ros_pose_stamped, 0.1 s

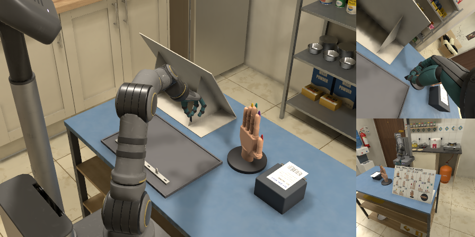R 504 268 183, 0 0 -100, 99 -14 0, 9, tips 18 36 104, 18 48 103, 4 68 106. Base. Camera -349 -677 1111, 52 61 -59, 76 -65 0
pose: {position: {x: 0.5041, y: 0.2679, z: 0.1834}, orientation: {x: -0.756, y: -0.654, z: 0.002, w: 0.001}}
gripper: {position: 0.0092}
thumb: {thumb_x: 0.0183, thumb_y: 0.0361, thumb_z: 0.1037}
index: {index_x: 0.0177, index_y: 0.0478, index_z: 0.1032}
middle: {middle_x: 0.0036, middle_y: 0.0679, middle_z: 0.1055}
base: {forward: 0.0000, left: 0.0000, turn_left: 0.000}

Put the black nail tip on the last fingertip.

pose: {position: {x: 0.5636, y: 0.2342, z: 0.2180}, orientation: {x: -0.773, y: -0.634, z: -0.002, w: 0.001}}
gripper: {position: 0.0000}
thumb: {thumb_x: 0.0187, thumb_y: 0.0399, thumb_z: 0.1024}
index: {index_x: 0.0174, index_y: 0.0447, index_z: 0.1021}
middle: {middle_x: 0.0036, middle_y: 0.0681, middle_z: 0.1056}
base: {forward: 0.0000, left: -0.0001, turn_left: 0.000}
